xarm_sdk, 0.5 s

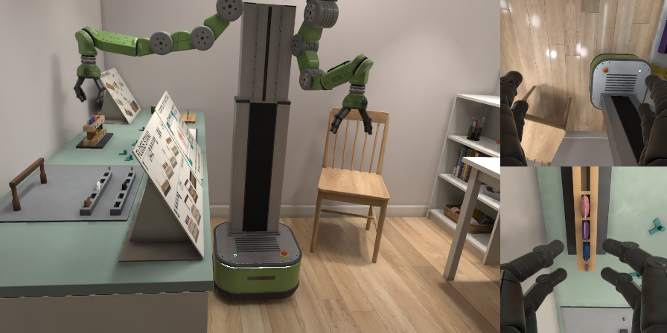R 50 -792 202, 0 -3 -100, -2 100 -3, 40, tips 18 -28 147, 18 28 147, -18 28 147, -18 -28 147. L 350 293 167, 0 0 -100, 0 -100 0, 126, tips 18 74 147, 18 -74 147, -18 -74 147, -18 74 147. Base. Camera 1764 -320 502, -93 14 -33, 13 99 6
right.set_servo_cartesian([50.4, -791.8, 202.5, -178.3, -0.1, -178.7])
right.set_gripper_position(270)
right.move_thumb(18.4, -28.1, 146.7)
right.move_index(18.4, 27.9, 146.5)
right.move_middle(-18.4, 28.0, 146.9)
right.move_ring(-18.4, -28.2, 147.1)
left.set_servo_cartesian([350.0, 293.4, 167.5, -179.9, -0.1, 0.0])
left.set_gripper_position(850)
left.move_thumb(18.4, 74.0, 146.6)
left.move_index(18.4, -74.1, 146.5)
left.move_middle(-18.4, -74.1, 146.5)
left.move_ring(-18.4, 74.1, 146.5)
base.move(0.0, 0.0, 0.0)

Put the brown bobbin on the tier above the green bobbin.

right.set_servo_cartesian([50.2, -791.5, 202.6, -178.3, 0.0, -178.7])
right.set_gripper_position(268)
right.move_thumb(18.4, -28.4, 146.7)
right.move_index(18.4, 27.7, 146.5)
right.move_middle(-18.4, 28.1, 146.8)
right.move_ring(-18.4, -28.3, 147.0)
left.set_servo_cartesian([349.7, 293.5, 167.6, -179.9, 0.0, 0.0])
base.move(119.2, 0.1, 0.0)
